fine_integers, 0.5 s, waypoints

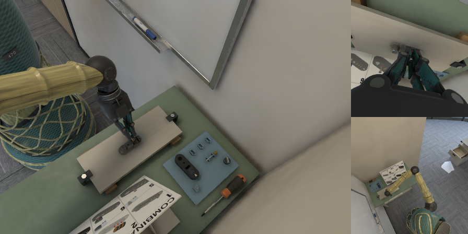R 722 -18 875, 40 -15 -90, 35 94 0, 6. Base. Camera 971 -269 1595, -17 46 -87, 87 49 10
72178,-1806,87521,4748,26592,-1055,647,0,0,0

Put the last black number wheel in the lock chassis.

72136,-1814,87138,4740,26608,-1085,30,-5,1,1
